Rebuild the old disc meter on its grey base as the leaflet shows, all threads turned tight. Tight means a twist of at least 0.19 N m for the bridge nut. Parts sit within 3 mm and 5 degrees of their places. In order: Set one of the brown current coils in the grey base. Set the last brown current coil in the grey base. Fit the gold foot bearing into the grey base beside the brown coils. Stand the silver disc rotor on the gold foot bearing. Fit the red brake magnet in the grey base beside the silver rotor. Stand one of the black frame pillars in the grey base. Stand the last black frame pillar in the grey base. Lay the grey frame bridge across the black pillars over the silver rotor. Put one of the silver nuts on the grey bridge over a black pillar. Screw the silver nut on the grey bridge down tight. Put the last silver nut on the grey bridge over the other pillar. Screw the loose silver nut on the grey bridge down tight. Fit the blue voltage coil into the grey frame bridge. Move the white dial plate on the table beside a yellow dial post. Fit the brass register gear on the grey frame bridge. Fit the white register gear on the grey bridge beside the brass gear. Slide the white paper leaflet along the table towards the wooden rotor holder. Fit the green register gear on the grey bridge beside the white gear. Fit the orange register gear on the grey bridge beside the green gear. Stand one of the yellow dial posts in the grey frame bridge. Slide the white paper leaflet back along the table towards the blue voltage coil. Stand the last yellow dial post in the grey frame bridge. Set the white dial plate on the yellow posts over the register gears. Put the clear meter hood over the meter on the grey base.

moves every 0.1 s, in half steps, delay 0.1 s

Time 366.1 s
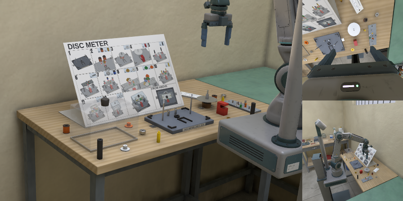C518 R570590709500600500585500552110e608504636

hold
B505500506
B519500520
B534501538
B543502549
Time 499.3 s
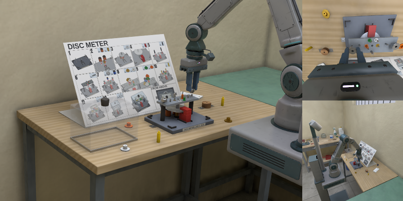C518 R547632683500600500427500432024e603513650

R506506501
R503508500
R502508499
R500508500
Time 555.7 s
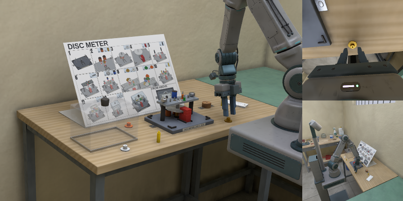C518 R586655677514598484577500564031e582521645

R498520501
hold
R500502500
hold
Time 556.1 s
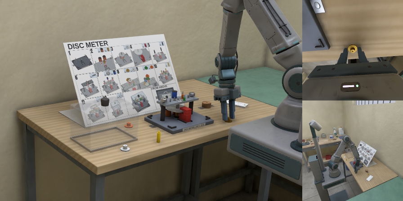C518 R585659677513598484577501564031e582523647

hold
R500500500500500500478
hold
hold
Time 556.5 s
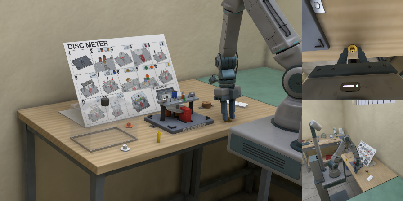C518 R586659677513598484577501564013e582523647

hold
R500494500
R500478500502500499497
R496456498502500499505
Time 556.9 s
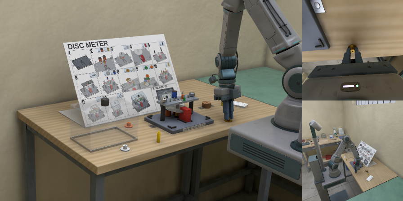C518 R586657677513598484577500564013e582522646

R489432496
R473416496
R451414491
R427422488
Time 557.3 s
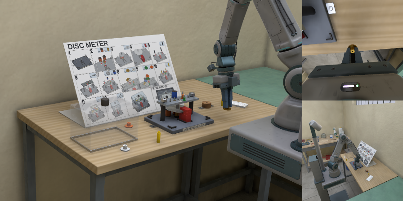C518 R580641676513598485577500564013e589514635

R409438485e498490457
R398450481e482502466
R392460480
R390464480
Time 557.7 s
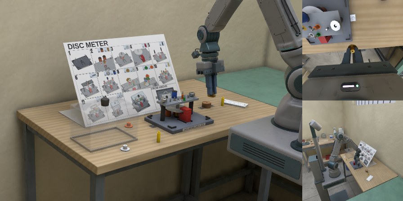C518 R560630672514598485577499564013e587513627

R390468480
R391474479
R398484481
R416500487
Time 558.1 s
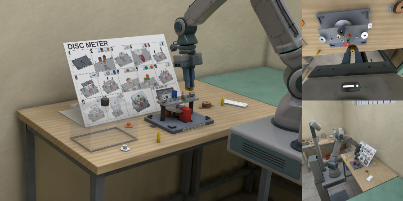C518 R538624668514598485577499564013e580517625

R443522491
R466534494
R486534499
R497524500
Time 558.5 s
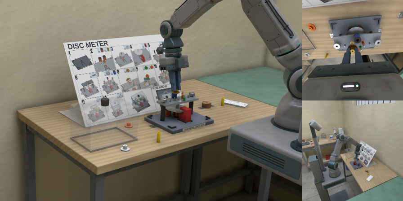C518 R529630667514598485577499564013e573522625

R503512500
R503502500500498500500
hold
hold
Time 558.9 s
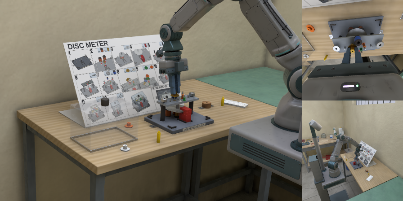C518 R530631667514598485576499564013e572522626

R500500500
R497502500
R497504500
R500508500
R503510500
R501510502
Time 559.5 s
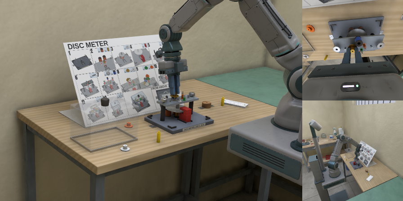C518 R530632667514598485576499564013e572523626

R500510500e492508496
R500510500
R500510500
R500510500
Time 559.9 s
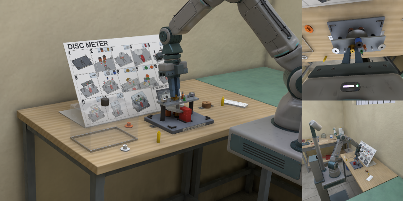C518 R530635667514598485576499565012e570524626

R500508500
R500504500
hold
hold
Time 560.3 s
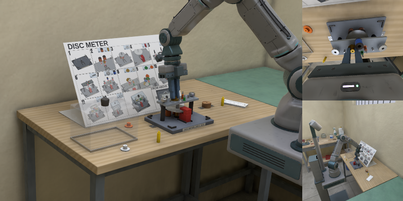C518 R530636667514598485576499564012e570525626

R500502500500500500510
R500502500500500500507
hold
hold
R500492500
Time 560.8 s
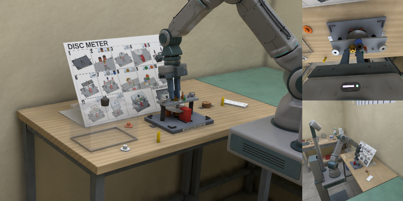C518 R530636667514598484576499564019e570525626

R500480500
R497462497
R494446490500500503500
R485442473503500503500
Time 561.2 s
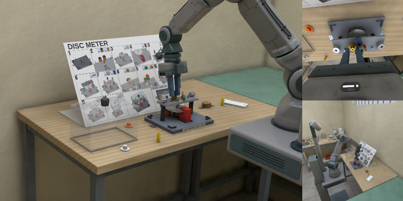C518 R529631666514598485576500564019e573522625

R475448451504500505500
R463464427507500505500
R455480412509500508500
R453492403511500509500
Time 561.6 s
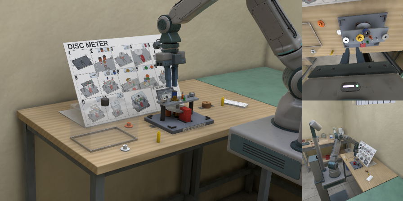C518 R523621655510599488576500564019e579517616

R454498401512500511500e511492441
R452504399513500510500
R452508399513500510500
R449510402511500509512
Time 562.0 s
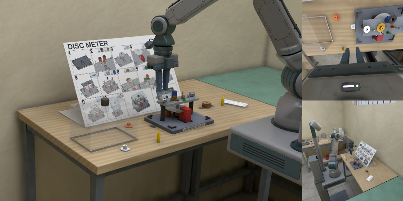C518 R514621634503600497576499564019e580516605

R446512404511500509500
R442518405511500509500
R439524408512500511500
R440532415511500509500
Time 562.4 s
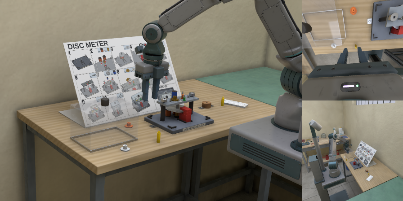C518 R502624615496600505577499564031e577521593

R440544422511500509500
R445562434511500509500e462556438
R454580448509500511500e461560441
R468588464506500508500
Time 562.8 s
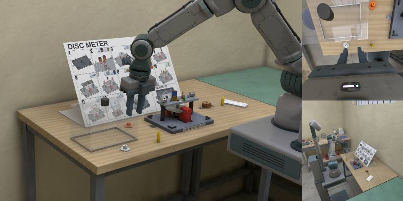C518 R490635599490599513577499564031e569532581

R482584481504500505500
R492570494503500503500
R499548498
R500528500
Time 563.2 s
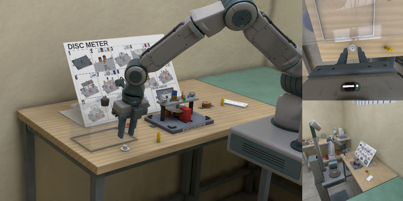C518 R487651595487598516577500564031e563541577

hold
hold
hold
hold
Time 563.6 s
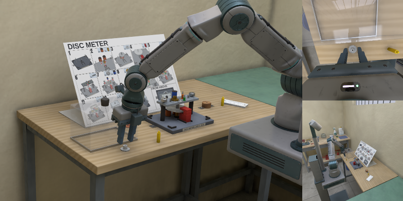C518 R487653595487598516577500564031e562541577

R501500502
hold
R502510499
R500520497
R500526497
R500522500
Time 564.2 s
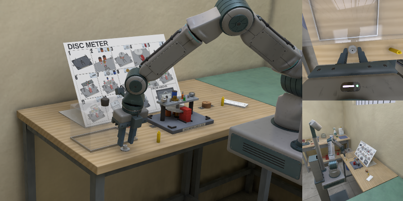C518 R487657595487598516577500564031e561543577

R503514500
hold
hold
R500498500
hold
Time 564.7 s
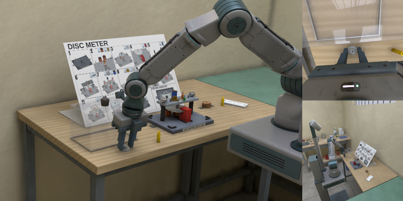C518 R487659595487598516577500564031e560544577

hold
R500500500501500502478
hold
R500500500500500500500
hold
R501494502
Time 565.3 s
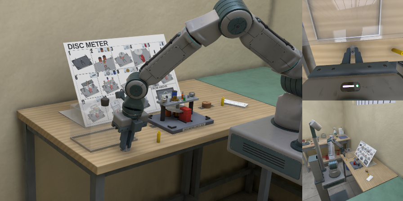C518 R487659595486598516577500564013e561544576

R500480500500500500496
R503458503500498500500
R506434508500496500500
R517418517500490500500
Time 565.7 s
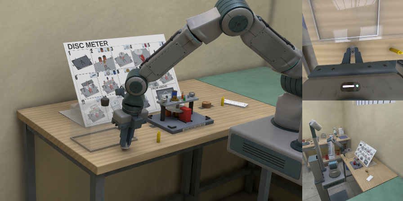C518 R487653595486598516576500565013e564539578

R531412531500482500500
R547416544499478498500
R560428557499474498500
R571444563500472497500
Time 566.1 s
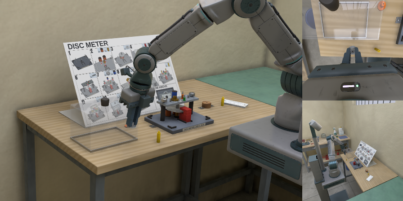C518 R494636602484598514567501574013e575524587

R578456565502472499500
R579464570500474500500
R574470576500474500500
R568474584500472497500e553464557
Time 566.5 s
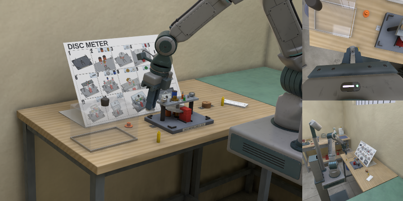C518 R510627616482598510551500586013e588512600

R559478589500472497500e548472554
R551478595500472500500e541478555
R545480601500472500500
R539484603500472500500
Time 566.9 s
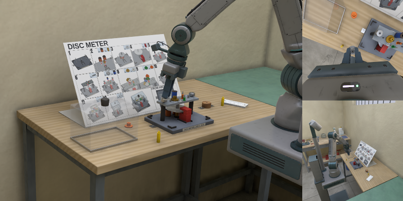C518 R522622635480598506533500594013e597507611

R539490603501472502500
R538496599501474502500
R539506587502480499500
R532520570502486499500
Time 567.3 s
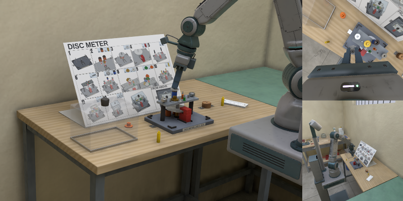C518 R530620656479598503515500599013e600507620

R524538548500492500500
R515544527500496500500
R506538510
R501524502
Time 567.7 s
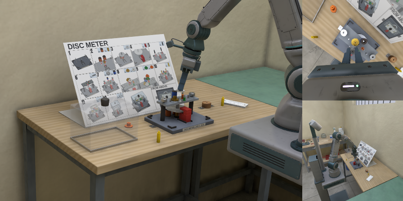C518 R534628665479598502509500600013e595509625

R502510499
hold
hold
hold
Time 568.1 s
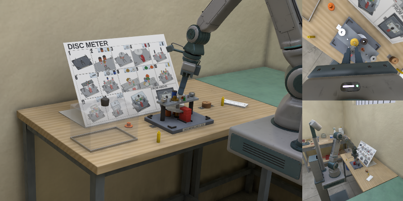C518 R534630664479598502509500600013e595509626

R500502500
R500504500
R500506500
R500508500
R500510500
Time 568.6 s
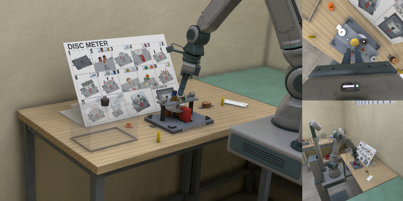C518 R534631664479598502509500600013e594510626

R500510500
R500510500
R500510500
R500510500
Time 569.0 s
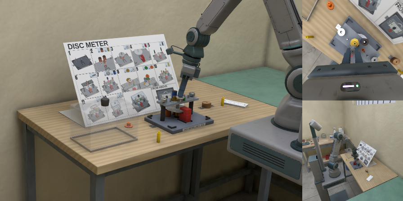C518 R534633664479598502509500600013e593510627

R500510500
R500510500
hold
hold
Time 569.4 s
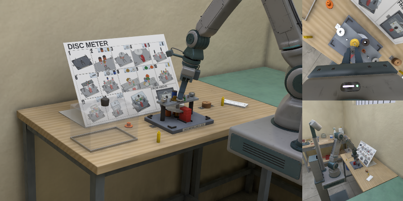C518 R534634664479598502509500600013e592511628

R500500500
R500500500500498500510
R500500500500498500507
hold
hold
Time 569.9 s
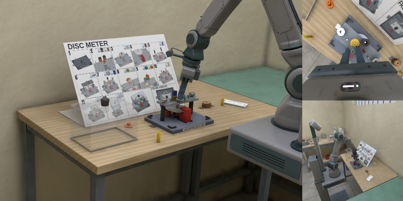C518 R534634664479598502508500600020e592511628

R500496500
R500484500
R500466500501502502500
R493440498501504502500
R485420494501508504500
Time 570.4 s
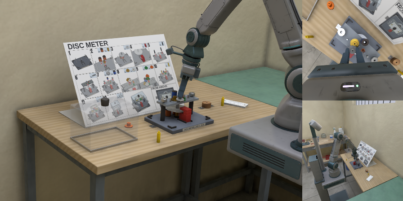C518 R534630664478598502509500600020e596509625

R463416487501512507500
R444426479502518509500
R419444471502524512500e492502468
R401460466503526513500
